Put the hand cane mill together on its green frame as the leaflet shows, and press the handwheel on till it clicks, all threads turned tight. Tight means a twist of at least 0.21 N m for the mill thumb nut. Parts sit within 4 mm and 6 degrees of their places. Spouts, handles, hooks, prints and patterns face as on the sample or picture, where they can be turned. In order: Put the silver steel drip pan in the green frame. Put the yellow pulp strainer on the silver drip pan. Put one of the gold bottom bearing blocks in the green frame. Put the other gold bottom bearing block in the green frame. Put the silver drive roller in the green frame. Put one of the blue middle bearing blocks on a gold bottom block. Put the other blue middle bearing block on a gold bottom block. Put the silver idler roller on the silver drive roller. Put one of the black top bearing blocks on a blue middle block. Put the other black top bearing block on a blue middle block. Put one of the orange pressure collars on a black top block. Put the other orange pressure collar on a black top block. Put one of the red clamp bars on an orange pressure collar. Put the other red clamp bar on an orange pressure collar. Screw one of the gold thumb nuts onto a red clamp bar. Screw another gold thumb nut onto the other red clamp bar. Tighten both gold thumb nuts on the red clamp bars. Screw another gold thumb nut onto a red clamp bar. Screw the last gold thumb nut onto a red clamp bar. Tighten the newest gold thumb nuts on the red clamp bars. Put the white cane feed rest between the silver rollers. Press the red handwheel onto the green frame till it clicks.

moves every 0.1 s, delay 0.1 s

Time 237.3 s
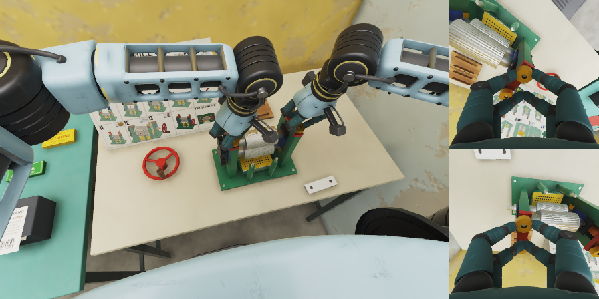C561 R545607329493598519405499468019t516482630i519518631m481505626r481495626e615551281 L503607319484598514432500427018t520518630i519483631m481495626r481504626e437545291

Ri499453465 L501499500500518499500i502546465
Ri499453465 L501499500500517499500i502546465
Ri498453464 L500499500500515500500i502546465
Ri498453464 L500499500500511500500i502546465
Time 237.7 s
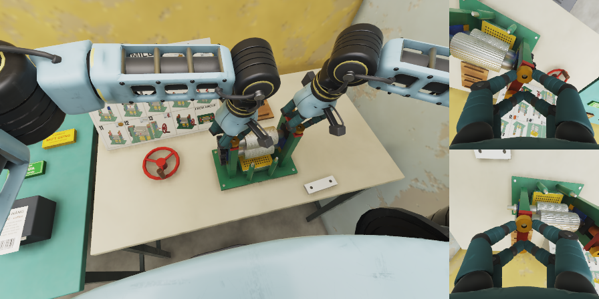C561 R545607329493598520405500468019t517482630i519518631m481505626r481495626e615551281 L503607319488598517419500441019t520518630i519483631m481495626r481504626e436545291

Ri498453464 Li502546464
Ri498453464 Li502546464
Ri498453464 Li502546464
Ri498453464 Li502546464
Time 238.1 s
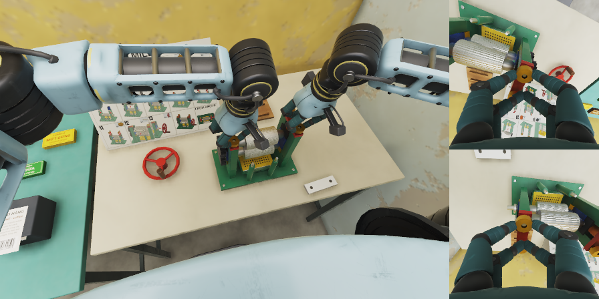C561 R545607329493598520405500468019t517482630i519518631m481505626r481495626e615551281 L503607320489598518415500448019t520518630i519483631m481495626r481504626e435545291

Ri498453464 Li502546464
Ri498453464 Li502546464
R499499498500501499500i498453464 L499499499500500500500i502546464
R499499498500500499500t501518492i498472486m500482489r500518489 Lt499482492i502528486m500518489r500482489
R499498498t500499500i500499500m500501500r500501500 Lt500501500i500499500m500499500r500499500
R499498498500501500500t500498500i500502500m500502500r500498500 L500498498t500502500i500498500m500498500r500502500
R500497499t500497500i500504500m500504500r500496500 L500498498t500504500i500496500m500496500r500504500
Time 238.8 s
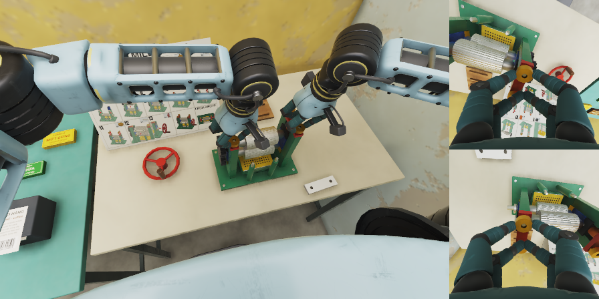C561 R545607329493598519406500467022t517480631i519519631m481507627r481494627e615551281 L503607320489598518415500447022t520519630i519481631m481493627r481505627e436545291

R500494499t501495500i500506500m500510502r500489502 L500494498t499505500i500496499m500491501r500511501
R500488499t501495500i500506500m500512503r500487503 L499489498t499506501i500496500m500488503r500513503
R500478497500497499500t501489500i500511500m500519503r500481503 L497479498500498499500t499502500m500489503r500513503
R502465495500491498500t501479500i500521500m500528502r500472502 L493468497501493498500t499499501m500491503r500509503
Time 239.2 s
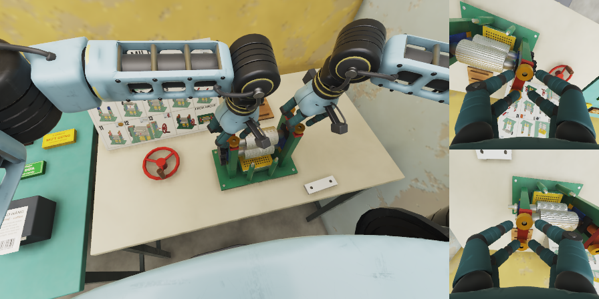C561 R546605329493598519405500468034t517475631i519525631m481516629r481484629e615551280 L504605319489598518415500448032t519525631i519477631m481484628r481516629e436544291

R507461492499478495500t501470501i500530500m500536502r500464502 L484464493501481496500r500506502
R513467488498462492500t501468500i500534500m500539501r500461501 L472468489502466493500
R518479485497450490500 L462478485502453491500m500498501
R520491483496442489500t500489499 L455488484502445490500
